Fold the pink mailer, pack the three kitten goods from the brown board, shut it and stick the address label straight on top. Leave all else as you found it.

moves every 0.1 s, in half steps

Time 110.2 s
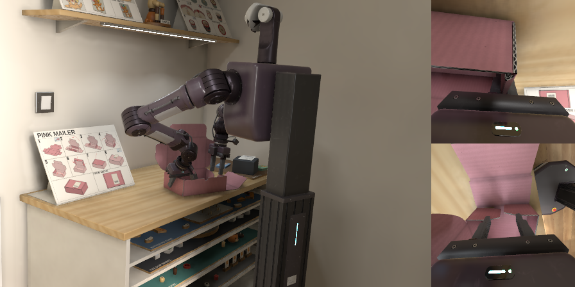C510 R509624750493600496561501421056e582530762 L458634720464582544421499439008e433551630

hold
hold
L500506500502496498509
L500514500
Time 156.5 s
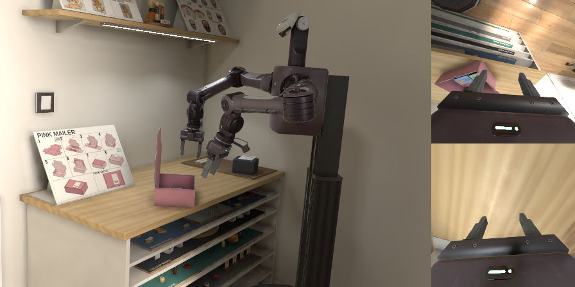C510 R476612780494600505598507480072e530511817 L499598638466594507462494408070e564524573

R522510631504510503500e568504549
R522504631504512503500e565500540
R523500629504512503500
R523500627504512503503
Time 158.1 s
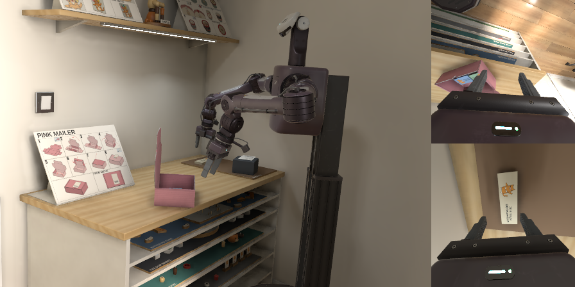C510 R489619865489598514586517452075e560517832 L499598638466594507462494408070e564524573

hold
hold
R501498496
R501498494
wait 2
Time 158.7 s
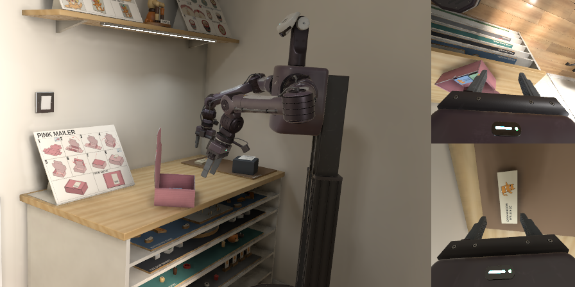C510 R489619864489598514586517452075e560517832 L499598639466594507462494408070e564524573

R507530497486502489500
R511566496472502478500
R506570493477502481500
R501558494
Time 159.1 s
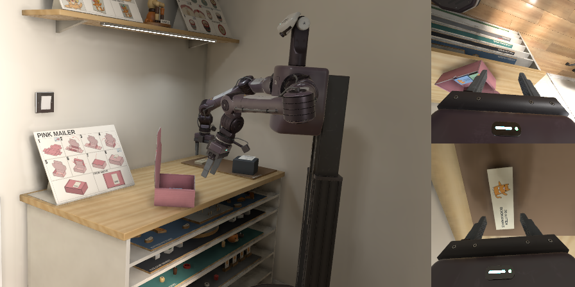C510 R490631864500600500586500450075e544523825 L498598639466594507462494408070e564524573

R505540497
R509528498500500502496
R504516499
hold
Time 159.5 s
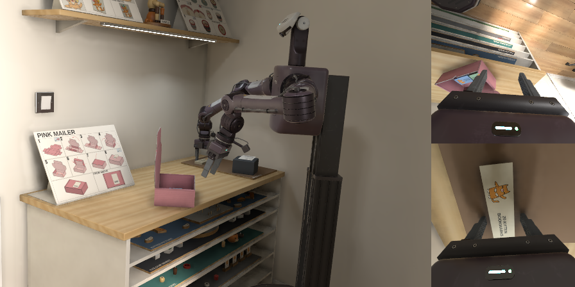C510 R491638864500600499586499449075e541528823 L499598638466594507462493408070e564524573

hold
R500496498502500500496
R503496496
R505496497500500500496
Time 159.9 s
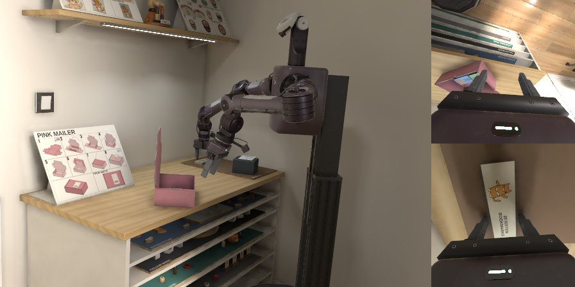C510 R490638864500600500586500449067e541527823 L499598639466594507462494408070e564524573

hold
R502498498500500500496
hold
R500498498500500500496
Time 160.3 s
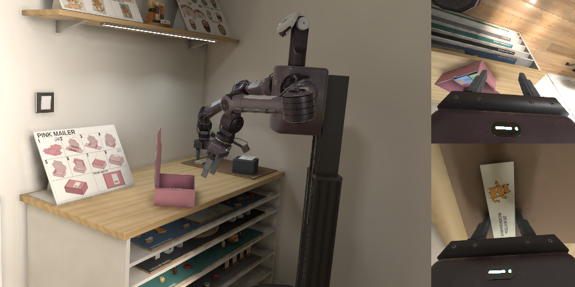C510 R490638864500600500586500449059e541527823 L499598638466594507462494408070e564524573

hold
R502496498500500500496
hold
R502498498500500500496
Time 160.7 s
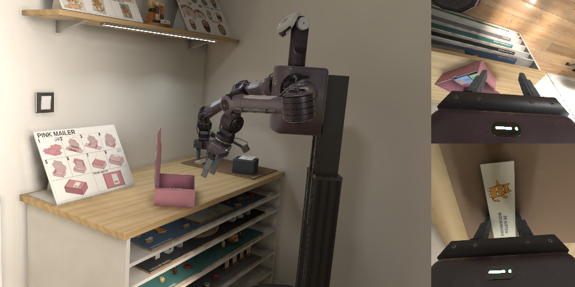C510 R490638864500600499586499449052e541528823 L499598639466594507462494408070e564524573

hold
R502496498
R502486498
R502472498
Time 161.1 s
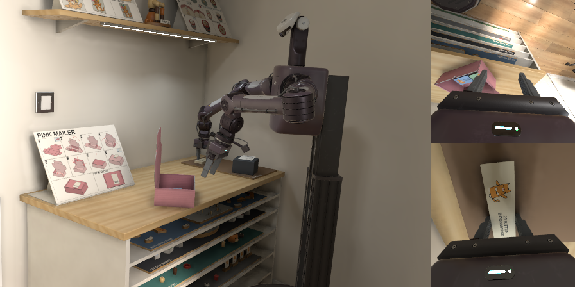C510 R490637864500600500586499449052e541527823 L499598639466594507462494408070e564524573

R502450500509500506500
R500430502518500514500
R497418504521500519500
R497416504521500519500
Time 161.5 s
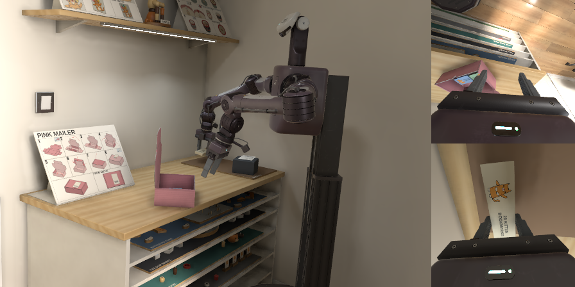C510 R490622865490599512585515450052e555519830 L499598639466594507462494408070e564524573

R498440502516500513500
R498476498
R500496498
hold
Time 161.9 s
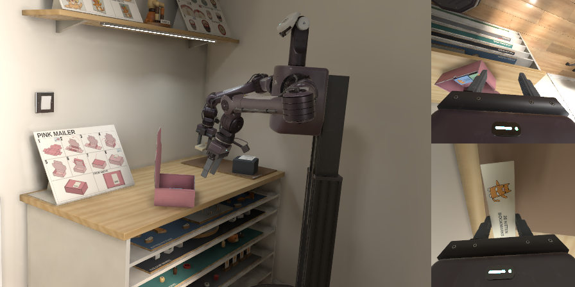C510 R489617865486598517585521451052e563517832 L498598639466594507462494408070e564524573

R502498498
hold
hold
R504496499
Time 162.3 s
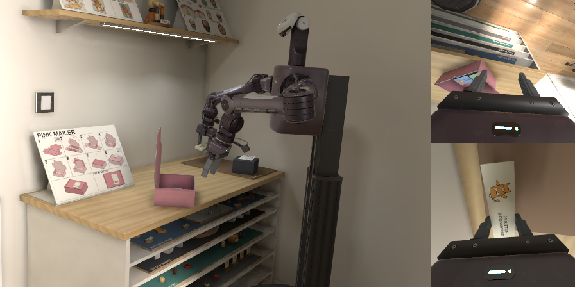C510 R489616865486598517585521451052e564517832 L499598638466594507462493408070e564524573

R504498499
hold
hold
hold
R498498469500496500500
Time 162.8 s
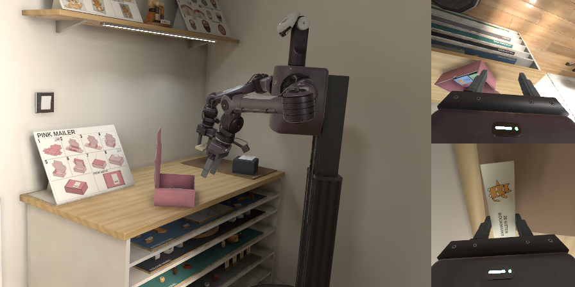C510 R489617864486598517585521451052e564517832 L499598639466594507462493408070e564524573

R493498435500492500500
R488500408498490500500
R486500389496488499500
R484498380496488499500
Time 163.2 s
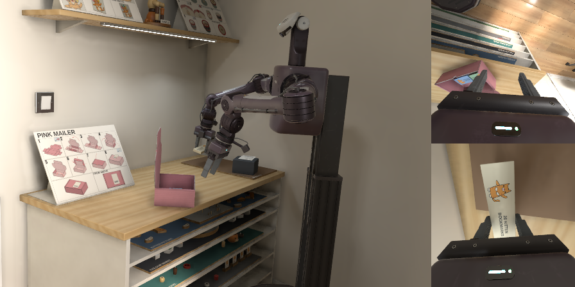C510 R487617847485598514588520457052e565517833 L499598638466594507462494408070e564524573

R484496378496488497500
R484494378496488497500e462494494
R486494377496490499500e455492491
R484492378496490499500
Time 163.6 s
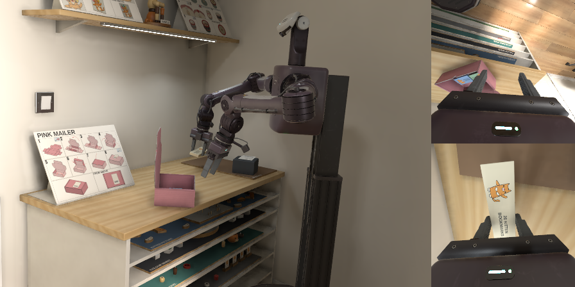C510 R483616817485598510592518465052e558516831 L499598638466594507462494408070e564524573

R486490381498490500500
R486488381498490500500
R485488383496490499500
R485488383496490497500e426494464
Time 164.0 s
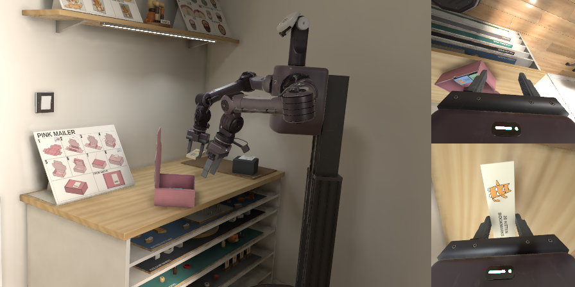C510 R479614791485599507595516472052e546516827 L499598638466594507462494408070e564524573

R486488381496490499500e423490458
R484486380496490499500
R484488378498490500500
R484488378498490500500
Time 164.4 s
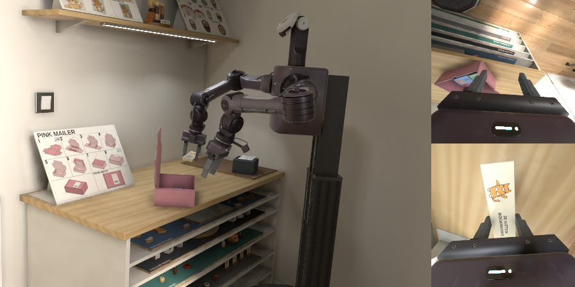C510 R475612764485599504597515479052e529515816 L499598638466594507463494408070e564524573

R485490383496490499500
R485488385496492499500e436498426
R487490383498492500500e434498415
R485492383498490500500e441502410
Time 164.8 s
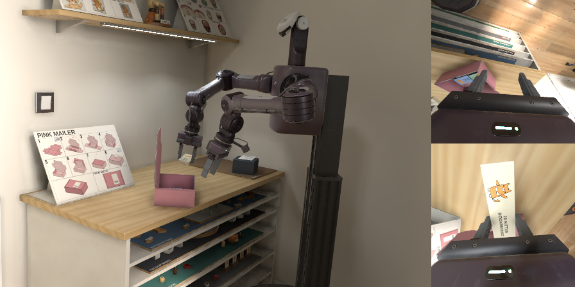C510 R472610738486599502598514485052e515515800 L499598638466594507462494408070e564524573

R485494383496490499500e451504410
R484494380496488499500
R484496380496488499500
R485502383496488499500
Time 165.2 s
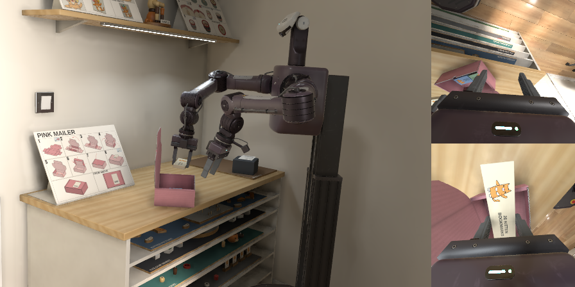C510 R468610711488599498599512493052e505516779 L499599638466594507462494408070e564524573

R487510385496486499500
R489526392496484497500
R490544408497484493500
R497558453503490486500
